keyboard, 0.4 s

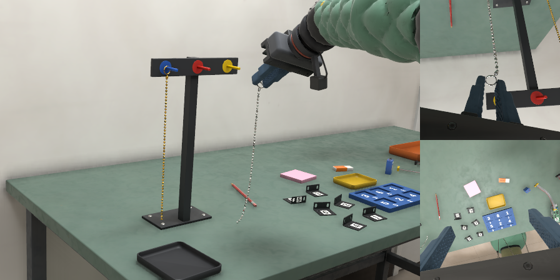R 372 -22 1646, 0 100 0, 84 0 55, 110. L 117 148 1154, -48 62 61, -87 -24 -44, 17. Camera 482, 2 24 97, 100 -6 0

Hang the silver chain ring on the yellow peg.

R> d1 L> a8 r12 s1 i15 q4 j4 x3
